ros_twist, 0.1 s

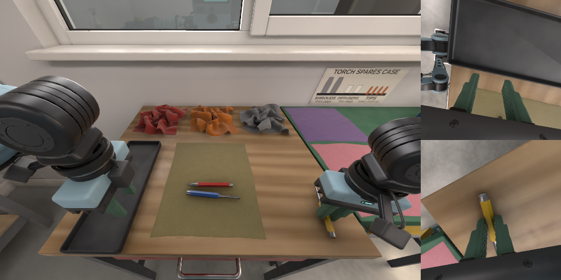R 380 -269 800, 0 1 -100, 24 97 1, 13. L 388 179 851, 0 0 -100, 100 -1 0, 36. Base. Head 0 42. Camera 247 0 1148, 74 0 -67, 0 -100 0

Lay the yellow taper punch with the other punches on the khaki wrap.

right_twist: {linear: {x: -0.004, y: 0.003, z: 0.062}, angular: {x: 0.00, y: 0.00, z: 0.16}}
right_gripper: {position: 0.006}
left_twist: {linear: {x: 0.000, y: 0.000, z: 0.000}, angular: {x: 0.00, y: 0.00, z: 0.00}}
left_gripper: {position: 0.036}
cmd_vel: {linear: {x: 0.000, y: 0.000}, angular: {z: 0.00}}
head: {pan: 0.00, tilt: 0.00}
